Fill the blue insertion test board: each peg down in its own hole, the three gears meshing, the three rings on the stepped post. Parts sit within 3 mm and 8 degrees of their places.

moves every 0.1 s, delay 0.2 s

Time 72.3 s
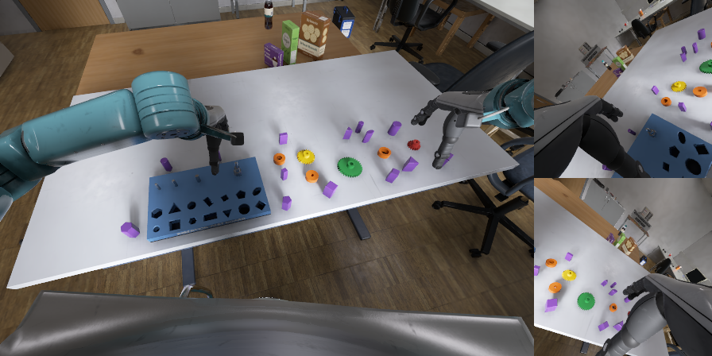C557 R579583327500600500505500600096t515488623i521606624m504606625e614575254 L470593331500600500495500400096t515512623i521394624m504394625e398561293

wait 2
L500499500
R500499500e500503503 Le500503502
Re501505505 Le501505504
Re501506507 Le501506505
Re501506507 Le501506505
Re501508508 Le502507506
Re501509510 Le502509507
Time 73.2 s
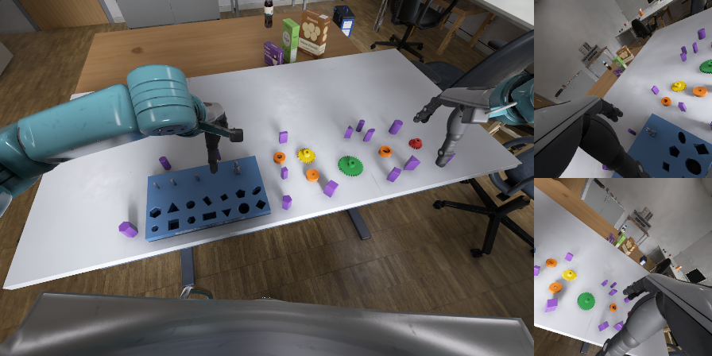C557 R579580326500600500505500600096t515488623i521606624m504606625e614573255 L470590330500600500495500400096t515512623i521394624m504394625e399560293

R500499500e501510512 Le502510508
Re501510513 Le503510509
Re500511514 L500499500e503511509
Re500511515 Le504511510
Re500511516 Le504511511
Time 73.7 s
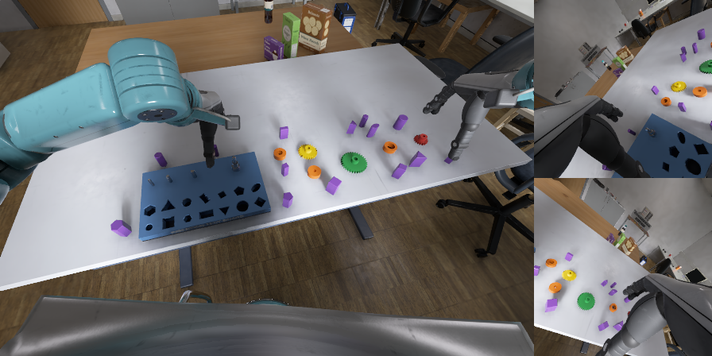C557 R579572324500600500505500600096t515488623i521606624m504606625e615570258 L470582328500600500495500400096t515512623i521394624m504394625e399557295

Re500511516 Le505512511
Re501509515 Le505511511
Re505504513 Le505511511
Re509499510 Le505510512
Re511497508 Le503506512
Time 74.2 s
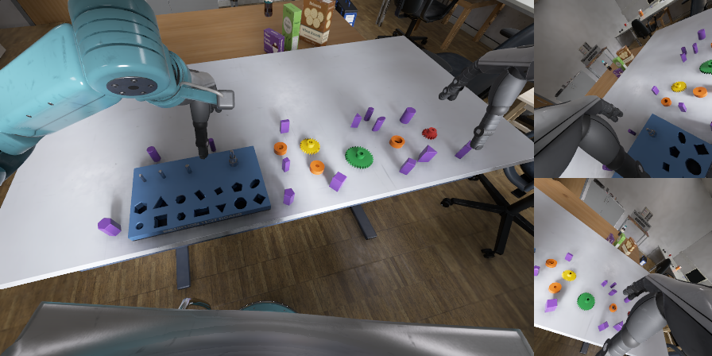C557 R579562321500600500505500600096t515488623i521606624m504606625e615566263 L470572325500600500495500400096t515512623i521394624m504394625e401553297

Re510497507 Le501500511
Re509497506 Le499496510
Re508497505 Le499496509
Re507498505 Le499497508
R500500500e506499505 Le499498507
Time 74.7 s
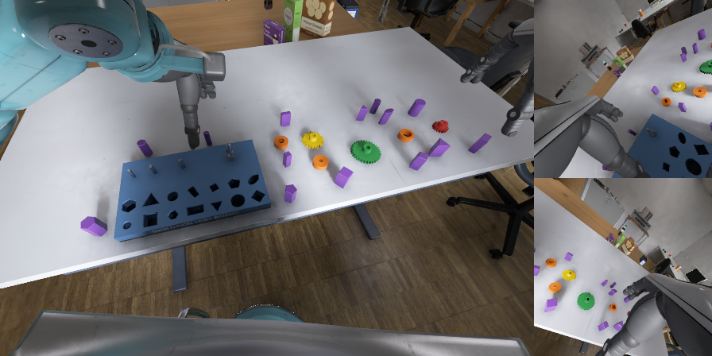C557 R579550316500600500505500600096t515488623i521606624m504606625e619553263 L470561321500600500495500400096t515512623i521394624m504394625e402543299

Re505500505 L500501500e500499507
Re504501506 Le500500507
Re503502507 Le501501507
R500501500e502502506 Le501501505
Re502501503 L500500500e500500503
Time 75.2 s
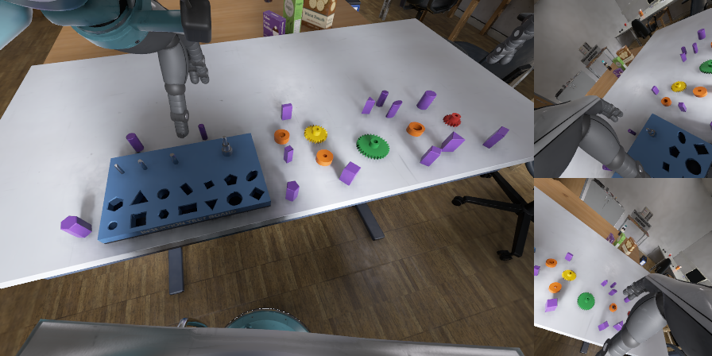C557 R578538311500600500505500600096t515488623i521606624m504606625e622541261 L470549316500600500495500400096t515512623i521394624m504394625e402531298

Re502500501 Le500500502
L500501500
R500501501e501501501 Le500501501
hold
hold
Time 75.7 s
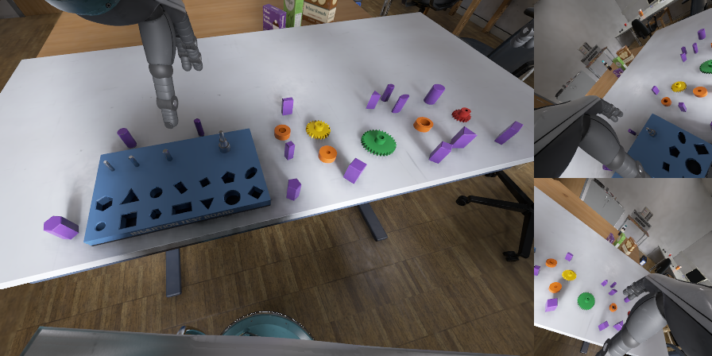C557 R578532308500600500506500600096t515488623i521606624m504606625e622535260 L469542313500600500495500400096t515512623i521394624m504394625e402524296

hold
hold
hold
R499501512t500503501i500497501m500497500e498497504 L490501502500497500500e490496494
R497500524t500508501i500492501m500491500e496493508 L479501505500493500500e478491486
R495500538t500512501i500489501m500488500e492488512 L465500508500489500500e467486477
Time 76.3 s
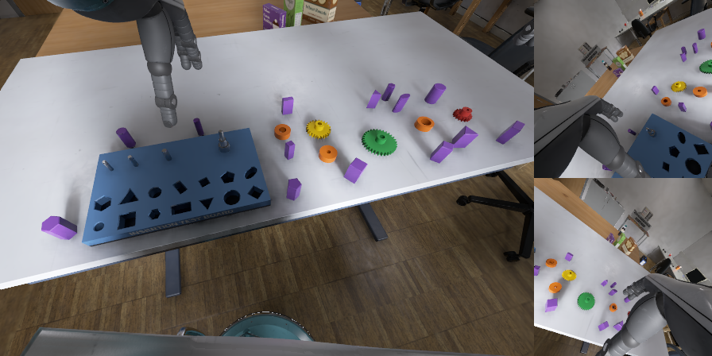C557 R578531308500600500505500600096t515488623i521606624m504606625e622534259 L469542312500600500495500400096t515512623i521394624m504394625e402524296

R494500548t500512500i500488500m500488500e490484515 L456500510500486500500e462483467
R494501553t500511500i500489500m500488500e487484518 L451500511500485500500e461485462
R494501555t500512500i500489500m500488500e482487523 L449500511500484500500e466488463
R494501556t500514500i500489500m500488500 L449501512500484500500e472497468
R494503555501501500500t500512500i500489500m500488500 L450502511500484500500
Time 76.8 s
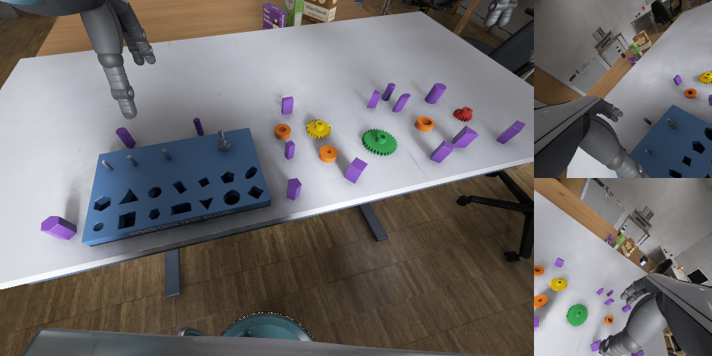C557 R576531325500600499505501600075t515502624i521592626m504593625e618527266 L454542316500600500512500401096t515512623i521394624m504394625e386516283

R494511553t500510500i500488500m500488500 L451506511500484500500
R494520551t500509500i500488500m500488500 L453509511500485500500
R494530546t500509500i500494500m500493500 L460511509500488501500
R495537541t500508500i500494500m500495500 L469513507500490501500
R497543535t500504500m500496500 L481512504
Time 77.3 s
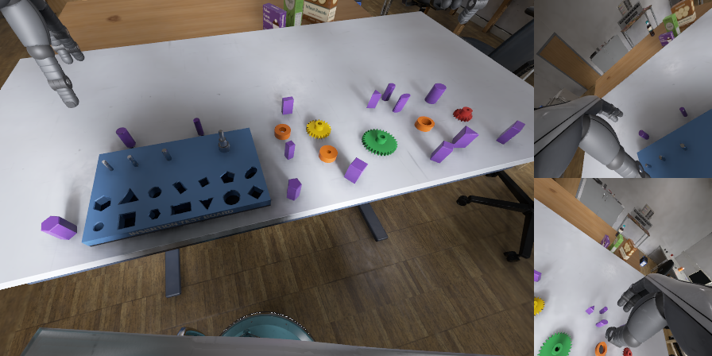C557 R573535356500600499506501600036t515520625i521572626m504571625e605525280 L425544323501600500542499409096t515512623i521394624m504394625e373519269

R497548530t500500499i500498500m500499500 L491510502500497500500
R497551525t500505499i500495499m500497499 L497506501
R497553521t500502500i500499500m500499500
R498553515t500502500i500497500m500499500
R499552511t500499500i500501500
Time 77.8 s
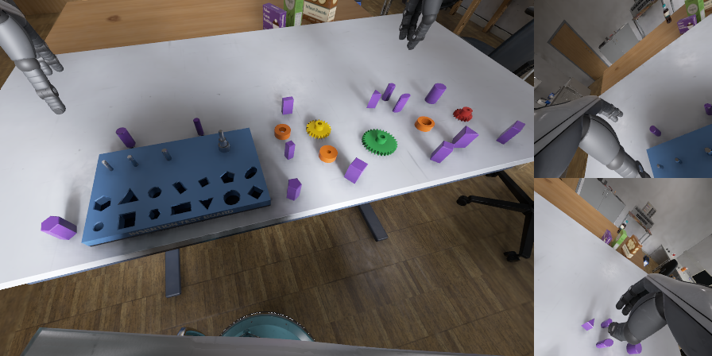C557 R571557373500600499506501600023t515527624i521565626m504566625e596534287 L416549325500600500551499414096t515512623i521394624m504394625e370523265

R499543507t500499500i500501500
R500534504
R500526502
R500522501
R500513500
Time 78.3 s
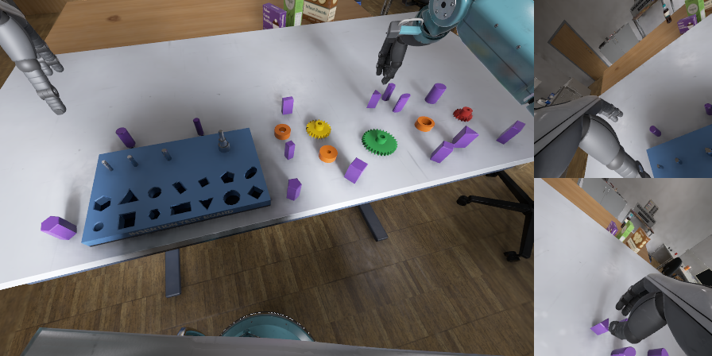C557 R571579379500600500506500600021t515529624i521565625m504565625e594545287 L416549325500600500551500414096t515512623i521394624m504394625e370523265

hold
hold
R501505499500501500500
R501512499501502500500t500502500i500497500m500497500
R501515500t500504500i500495500m500495500
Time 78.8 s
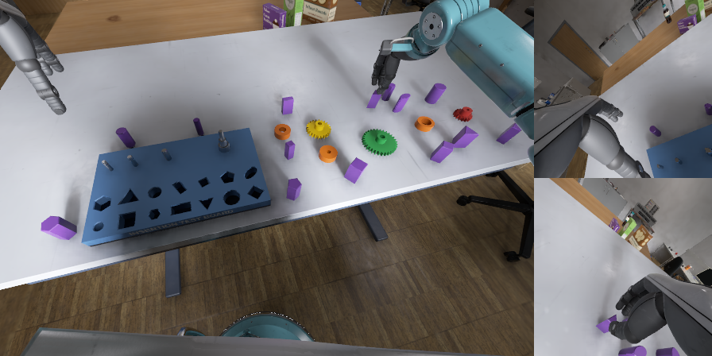C557 R571587379500600500506500600021t515529624i521565625m504565625e593548287 L416549325500600500551500414096t515512623i521394624m504394625e370523265

R500514500500501500500i500494500m500495500
R500509500t500504500i500494500m500495500
R500504500t500503500i500494500m500495500
Rt500503501i500494500m500495500
Rt500498500i500500499m500494499
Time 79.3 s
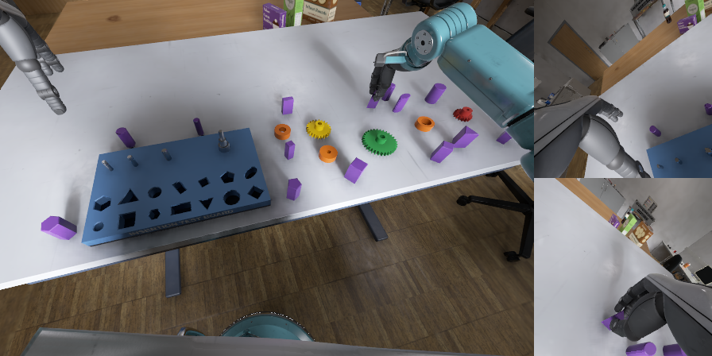C557 R571593379500600500509500600012t515532624i521559626m504559625e593551286 L416549325500600500551500414096t515512623i521394624m504394625e370523265

R500501500m500494499
Rt500507498i500495498m500499499
Rt501515497i499490498m500498499
R498494499500499500500t501516496i499489497m500497498
R495484496500498500500t501515496i499489497m501494497
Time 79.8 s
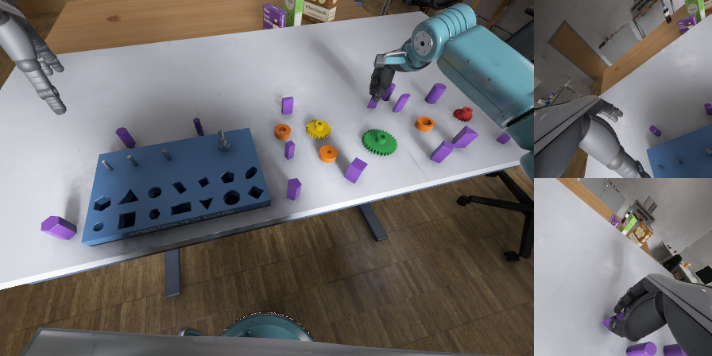C557 R571593379500600500509500600009t515531624i521556625m504554626e593551286 L416549325500600500551500414096t515512623i521394624m504394625e370523265

R487475489500495500500i499489496e509489498
R474473479500490500500
R463476471500485500500m500494497
R458482467499483500500t502517494i499489495m500493496
R456488465499483500500t502519493i499488494
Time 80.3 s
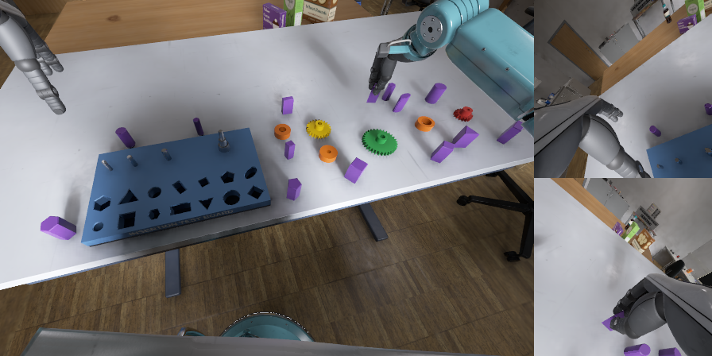C557 R565584374500600501501499600006t515534625i521554626m504555625e597548285 L416549325500600500551500414096t515512623i521394624m504394625e370523265

R454493464499482500500t502521492i499486494m501493496
R453496464499482500500t502520493
R453498464499481500500t502519493m500492496e497501502
R453500464499481500500i497488495m500491496
R453500464499482500500
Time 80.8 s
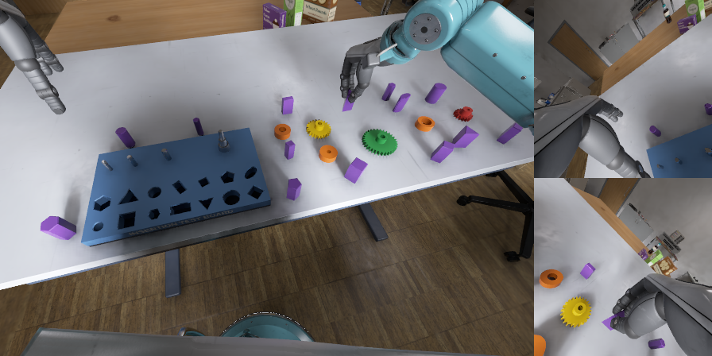C557 R542578356501600501470500595004t515535624i523553625m504556625e599549283 L416549325500600500551500414096t515512623i521394624m504394625e370523265

R453500464499482500500
R454500464500482500500
R455500464500482500500
R454500464499482500500
R453500464499481500500
